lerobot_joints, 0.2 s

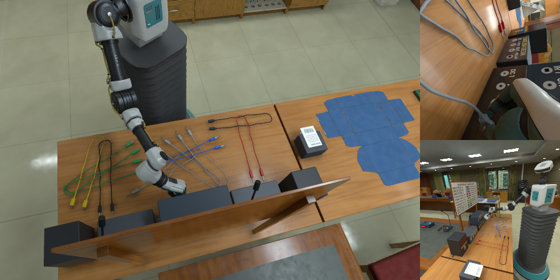R joints 34 20 56 48 -53 -94, 636 -369 57, 50 -28 -82, 49 87 0, 1, tips 16 36 124, 16 58 126, 6 45 63, -10 43 56, -22 42 51. Torso joints 433. Base. Camera 872 -543 1231, -27 37 -89, 69 72 8
{"j1.pos": 33.7, "j2.pos": 19.6, "j3.pos": 56.5, "j4.pos": 48.5, "j5.pos": -52.5, "j6.pos": -94.0, "grip.pos": 1, "thumb_x.pos": 15.9, "thumb_y.pos": 35.9, "thumb_z.pos": 123.8, "index_x.pos": 15.7, "index_y.pos": 58.0, "index_z.pos": 126.0, "middle_x.pos": 6.3, "middle_y.pos": 44.9, "middle_z.pos": 62.5, "ring_x.pos": -10.1, "ring_y.pos": 42.7, "ring_z.pos": 55.5, "little_x.pos": -22.0, "little_y.pos": 41.6, "little_z.pos": 50.5, "t1.pos": 433.4, "forward.pos": 0.0, "left.pos": 0.0, "turn_left.pos": 0.0}

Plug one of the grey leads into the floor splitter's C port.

{"j1.pos": 33.1, "j2.pos": 19.5, "j3.pos": 57.5, "j4.pos": 48.2, "j5.pos": -52.8, "j6.pos": -93.3, "grip.pos": 0, "thumb_x.pos": 19.0, "thumb_y.pos": 71.9, "thumb_z.pos": 104.9, "index_x.pos": 23.7, "index_y.pos": 19.9, "index_z.pos": 103.9, "middle_x.pos": 6.3, "middle_y.pos": 45.0, "middle_z.pos": 62.5, "ring_x.pos": -10.7, "ring_y.pos": 42.1, "ring_z.pos": 56.0, "little_x.pos": -21.6, "little_y.pos": 41.5, "little_z.pos": 50.5, "t1.pos": 433.5, "forward.pos": -0.2, "left.pos": 0.2, "turn_left.pos": 0.0}
